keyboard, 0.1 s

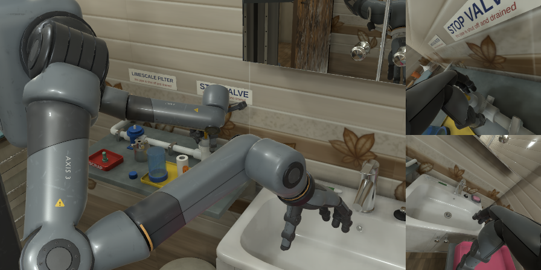R 173 603 715, 0 100 1, 82 0 57, 96, tips 17 -13 122, 29 106 123, 6 107 125, -18 107 121. L -23 748 1318, 0 100 1, 47 1 -88, 55, tips 17 -11 124, 27 -82 125, 6 -83 124, -13 -40 66. Base. Camera 819, -2 48 88, 100 5 0

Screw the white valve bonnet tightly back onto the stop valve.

L> x5 thumb 0 -4 0 index 0 4 0 middle 0 3 0
